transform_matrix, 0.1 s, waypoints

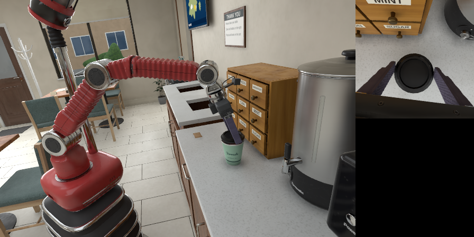R 712 359 1002, 25 20 -95, 61 -79 -1, 92. Camera 1002 -339 1392, -58 72 -37, 80 58 -13
matrix: 0.751 0.611 0.250 0.712 0.578 -0.791 0.199 0.359 0.320 -0.005 -0.947 1.002; gripper: 0.092

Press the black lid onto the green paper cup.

matrix: 0.751 0.611 0.250 0.712 0.577 -0.792 0.200 0.360 0.320 -0.006 -0.947 0.992; gripper: 0.080
